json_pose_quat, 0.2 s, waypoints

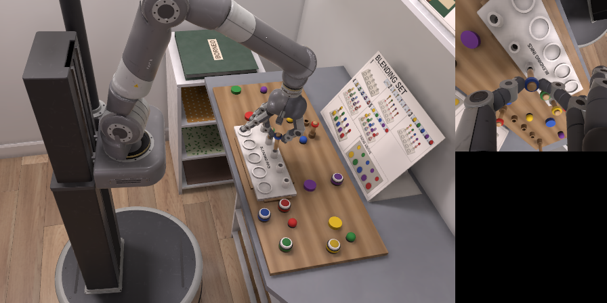R 517 9 133, -4 2 -100, -86 50 4, 20, tips 0 -22 176, 30 107 171, 0 22 178, -30 100 175. Base. Camera 179 -943 1098, 13 67 -73, 99 -12 7
{"arm": {"position": [0.517, 0.009, 0.133], "rotation": [0.011, 0.498, -0.867, -0.019], "gripper": 0.020, "thumb": [0.000, -0.022, 0.176], "index": [0.030, 0.107, 0.171], "middle": [0.000, 0.022, 0.178], "ring": [-0.030, 0.100, 0.175]}, "base": [0.000, 0.000, 0.000]}

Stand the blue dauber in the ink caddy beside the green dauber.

{"arm": {"position": [0.517, 0.009, 0.127], "gripper": 0.006, "thumb": [0.000, -0.011, 0.172], "index": [0.030, 0.108, 0.171], "middle": [0.000, 0.005, 0.172], "ring": [-0.030, 0.099, 0.175]}}
